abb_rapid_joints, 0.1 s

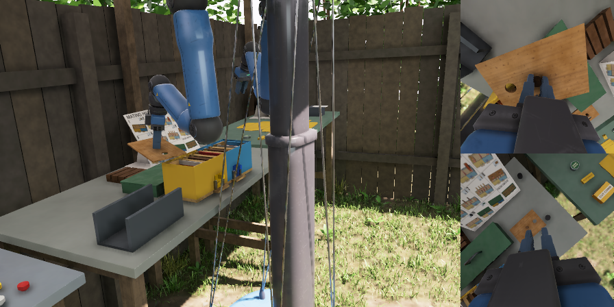R joints 35 7 133 10 -109 -11, 448 -433 343, 51 -16 -85, -31 -95 0, 19. L joints -14 -14 132 -4 -105 63, 368 161 206, 23 2 -97, 76 -63 17, 16. Torso joints 825. Base. Camera -750 987 505, 65 -72 -25, -75 -66 -6
T_ROB_R: MoveAbsJ [35.3,6.8,133.1,9.6,-108.7,-11.5], vmax, fine, tool0;
T_ROB_R: g_MoveTo 19.4;
T_ROB_L: MoveAbsJ [-13.6,-14.2,132.0,-4.0,-105.3,63.4], vmax, fine, tool0;
T_ROB_L: g_MoveTo 16.4;
Set_torso [824.5];
Set_base [0.0,0.0,0.0];

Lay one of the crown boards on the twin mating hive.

T_ROB_L: MoveAbsJ [-17.5,-14.8,132.5,-2.9,-106.4,58.1], vmax, fine, tool0;
T_ROB_L: g_MoveTo 1.2;
Set_base [0.1,-0.1,0.0];
